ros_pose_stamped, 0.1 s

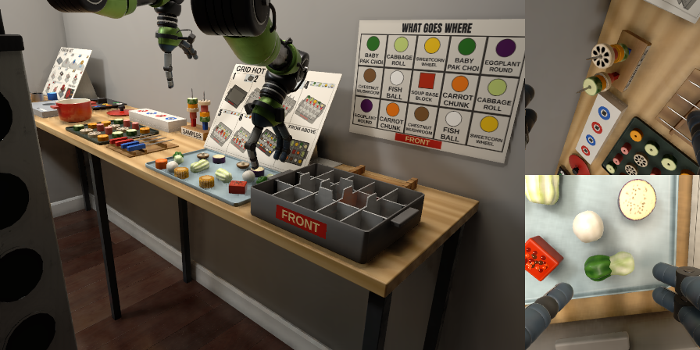R 495 -134 74, 3 0 -100, 95 -30 3, 68, tips 0 -43 145, 12 42 146, -12 42 147. L 706 294 252, 53 10 -84, -84 -5 -54, 126, tips 0 75 145, 12 -74 147, -12 -74 147. Base. Camera -323 -551 369, 83 44 -35, 47 -88 1
right_pose: {position: {x: 0.4945, y: -0.1339, z: 0.0736}, orientation: {x: 0.805, y: 0.593, z: 0.014, w: 0.008}}
right_gripper: {position: 0.0684}
right_thumb: {thumb_x: 0.0000, thumb_y: -0.0431, thumb_z: 0.1450}
right_index: {index_x: 0.0115, index_y: 0.0424, index_z: 0.1465}
right_middle: {middle_x: -0.0115, middle_y: 0.0424, middle_z: 0.1466}
left_pose: {position: {x: 0.7058, y: 0.2942, z: 0.2517}, orientation: {x: -0.703, y: 0.653, z: -0.168, w: 0.226}}
left_gripper: {position: 0.1261}
left_thumb: {thumb_x: 0.0000, thumb_y: 0.0752, thumb_z: 0.1454}
left_index: {index_x: 0.0115, index_y: -0.0741, index_z: 0.1465}
left_middle: {middle_x: -0.0115, middle_y: -0.0741, middle_z: 0.1465}
base: {forward: 0.0000, left: 0.0000, turn_left: 0.000}

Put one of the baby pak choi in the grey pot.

right_pose: {position: {x: 0.4944, y: -0.1339, z: 0.0637}, orientation: {x: 0.791, y: 0.612, z: -0.001, w: 0.000}}
right_gripper: {position: 0.0690}
right_thumb: {thumb_x: 0.0000, thumb_y: -0.0434, thumb_z: 0.1450}
right_index: {index_x: 0.0115, index_y: 0.0428, index_z: 0.1465}
right_middle: {middle_x: -0.0115, middle_y: 0.0427, middle_z: 0.1466}
left_pose: {position: {x: 0.7055, y: 0.2940, z: 0.2519}, orientation: {x: -0.703, y: 0.653, z: -0.169, w: 0.226}}
